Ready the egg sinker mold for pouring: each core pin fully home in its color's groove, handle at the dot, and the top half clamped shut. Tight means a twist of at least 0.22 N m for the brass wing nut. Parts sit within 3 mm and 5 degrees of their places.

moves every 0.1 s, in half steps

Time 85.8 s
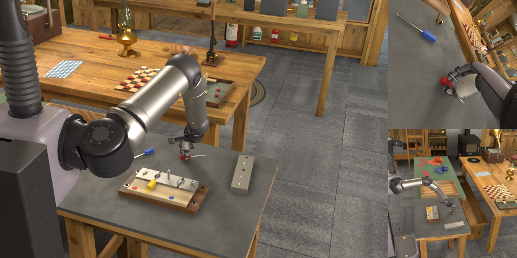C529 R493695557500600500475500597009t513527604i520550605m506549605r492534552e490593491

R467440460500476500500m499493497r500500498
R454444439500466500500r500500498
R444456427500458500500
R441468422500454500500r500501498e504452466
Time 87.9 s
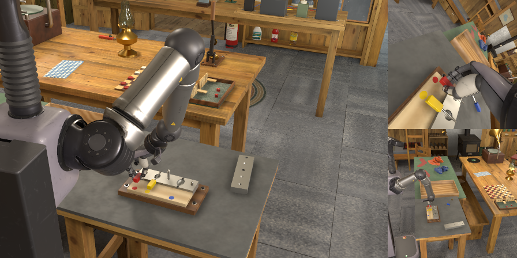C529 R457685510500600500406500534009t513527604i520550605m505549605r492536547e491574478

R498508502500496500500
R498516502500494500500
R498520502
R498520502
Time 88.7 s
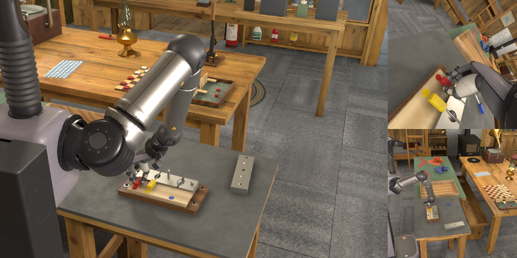C529 R458690511500600500405500532009t513527604i520550605m505549605r492536547e492578481

R501500506t500503499i500498499m500498499r500501500
Rt500499500i500501500m500501500r500499500
R499498504t500498500i500503500m500502500r500499500
R500498502t500497500i500504500m500503500
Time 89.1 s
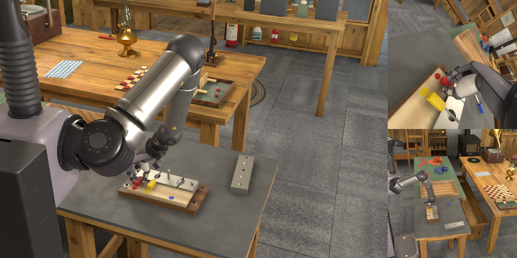C529 R458690512500600500405500532012t512526604i520551605m505550605r492536547e492578481

Rt500497500m500503500
Ri500503500m500504500
Rt500499500i500503500m500504500r500499504
hold
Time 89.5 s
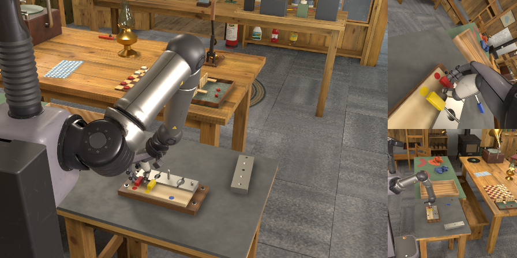C529 R458690512500600500405500532018t512523604i520554605m505554605r492535547e491578481

R497488506500502500500r500499505e487490504
R499468518500504500500r500499505
R500456549500512500500t500497500i500503500m500503500r500500504
R501456586500522500500r500500503
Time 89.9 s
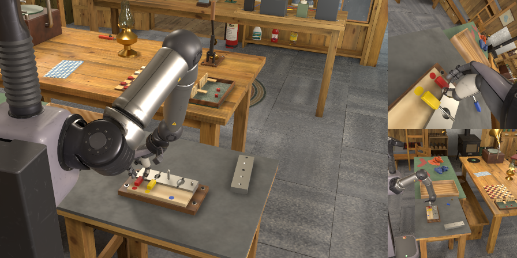C529 R458686515500600500406500534021t512523604i520557605m505557605r492534554e488575481

R502466616500530500500m500502500
R502478636500534500500r500500501e446512543
R503486643500536500500e442524551
R503490645502538500500e442534555
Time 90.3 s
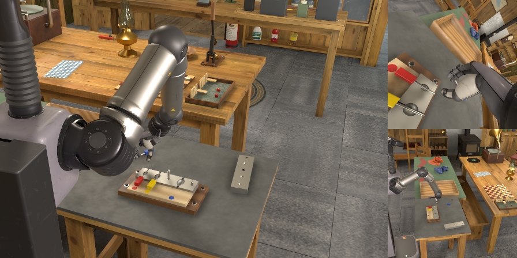C529 R459682535500600499413501550026t512520604i520559605m505559605r492534555e480575487

R503494645502538500500
R503498645502538500500
R502510628502534500500
R500526602502526500500
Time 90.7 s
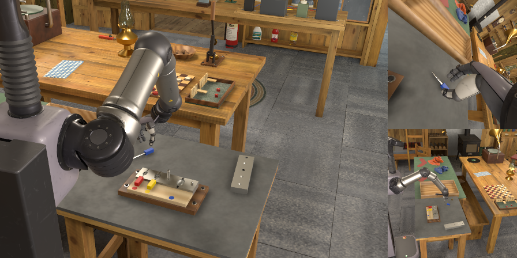C529 R460681555500600499424500565026t512520604i520559605m505559605r492534555e471583496

R499532565502518500500
R500524533
hold
R500502502
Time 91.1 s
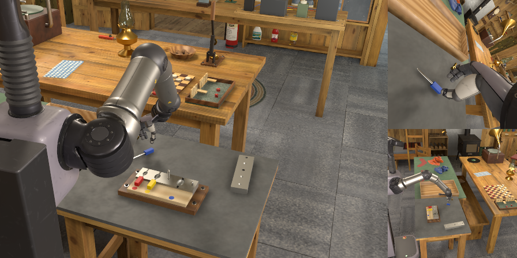C529 R460686566499600500431500572026t512520604i520559605m505559605r492534555e469590500

hold
hold
R500514498500500498500
R500530498
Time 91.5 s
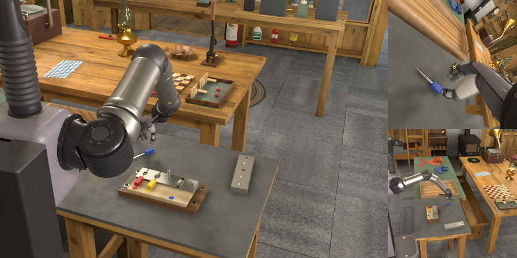C529 R460687566500600500431500572026t512520604i520559605m505559605r492534555e469590500

R502542498
R502544500500502498500
R500540498
R498534498t500504500i500496500m500495500
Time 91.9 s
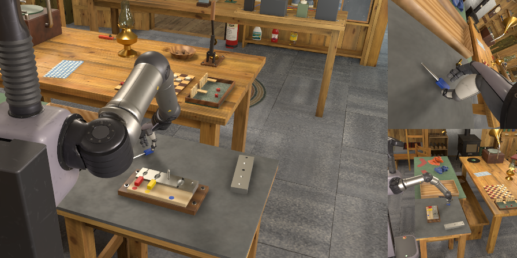C529 R461694566501600500431500573026t512520604i520559605m505559605r492534555e470596501

R498524498i500495500
R498516498t500504500m500495500
R498510500t500504500i500495500m500494500
R498506500i500495500m500495500
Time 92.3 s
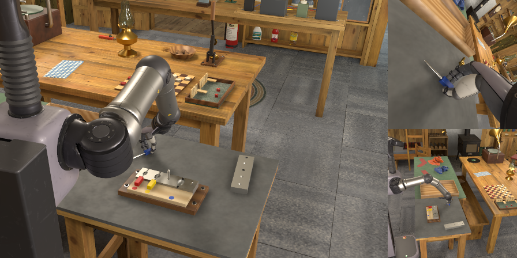C529 R461697566501600500431500573015t512525604i520553605m505552606r492534555e471598502

Rt500503500i500495500m500494500
Rt500504500i500495500m500494499
Rt501500500i499499500m500499499
Rt501506498i499498499m500498498r500500499
Rt501512496i499496498m500496497r500500497
Rt501515495i499494497m499493497
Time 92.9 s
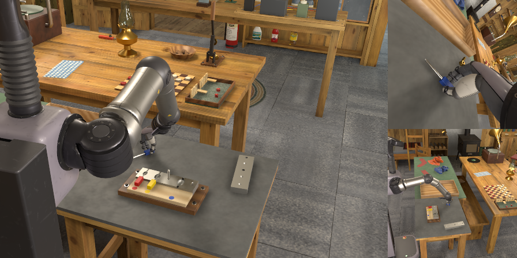C529 R460697566501600500431500573010t513526604i520550605m506549605r492534554e471599502

R504492489500512500500t501513496i499494498e503482494
R511480470500534500500i499494498r500500498e528456479
R516472456502552500500r500500498e557442463
R517470452502556500500r500500498
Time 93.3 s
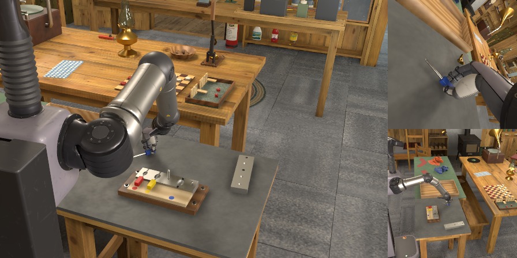C529 R462696563501600501442500582009t513527604i520550605m505549605r492534551e474594499

R507478446496548501500r500500498
R509478451496544501500
R513472451496548499500r500500498
R525460448500564498500
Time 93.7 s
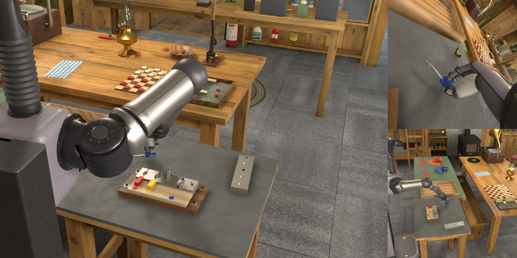C529 R463693555500600498466502594009t513527604i520550605m505549605r492534549e497597487

R533448439505580497500
R531446430504590499500t501513496r500501499
R529448426504592499500
R530450424502594498500
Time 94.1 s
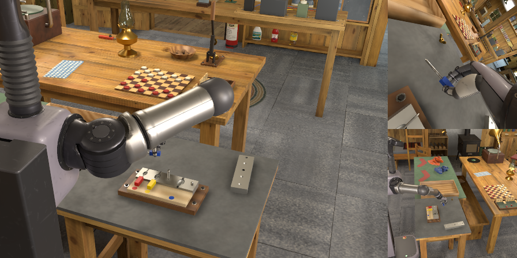C529 R468685545500600500511500599009t513527604i520550605m505549605r492535548e510601474

R530454422500594498500
R530456420500594498500r500501499e510492479
R530458420500592498500e507492483
R531460418498592500500e504494487
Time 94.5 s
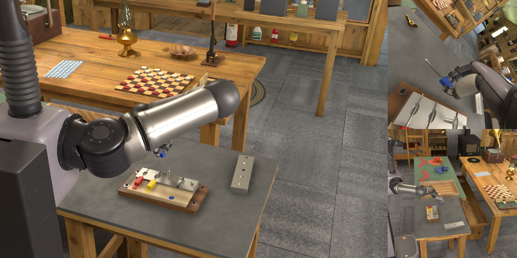C529 R474678532500600501558499581009t512527604i520550605m505549605r492536547e512600469

R531462418498594500500e501494492
R528462420498594500500
R528466420498594500500
R528470420498594500500
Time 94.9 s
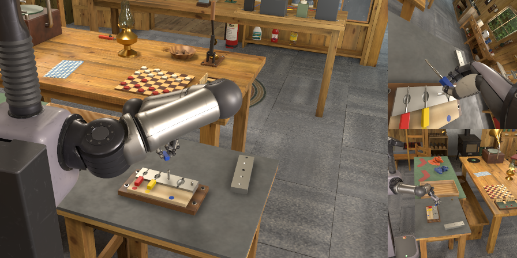C529 R479671520500600501591500542009t512527604i520550605m505549605r492536547e513599467

R529478418496594499500
R529488418496594499500e500480490
R528510424496588499500e497476493
R524548435498576500500
